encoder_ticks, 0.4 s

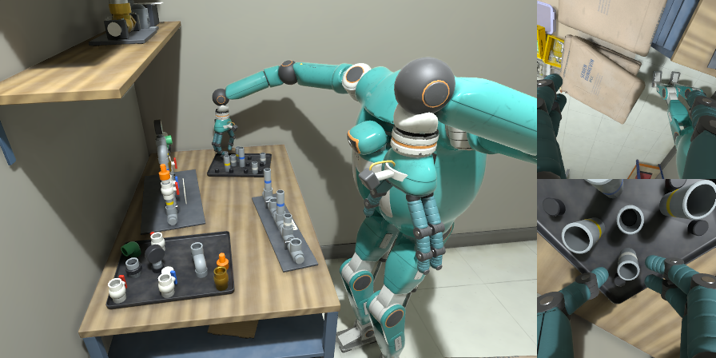R joints 55 83 -65 59 102 -71 -43, 430 -626 66, 1 1 -100, 87 50 1, 38, tips 0 -28 146, 12 27 147, -12 27 146. L joints 89 91 -56 84 -77 111 -73, 428 467 377, 0 0 -100, 0 -100 0, 126, tips 0 75 145, 12 -74 147, -12 -74 147. Torso joints 481. Base. Camera 782 833 745, -31 -82 -49, -93 37 -3
2671,2993,1305,2719,3208,1241,1556,38,0,-28,146,12,27,147,-12,27,146,3065,3088,1409,3003,1168,3308,1223,126,0,75,145,12,-74,147,-12,-74,147,481,0,0,2048

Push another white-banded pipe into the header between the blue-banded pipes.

2660,2974,1305,2698,3205,1252,1551,38,0,-28,146,12,28,147,-12,28,146,3065,3088,1409,3003,1168,3308,1223,126,0,75,145,12,-74,147,-12,-74,147,481,0,0,2048
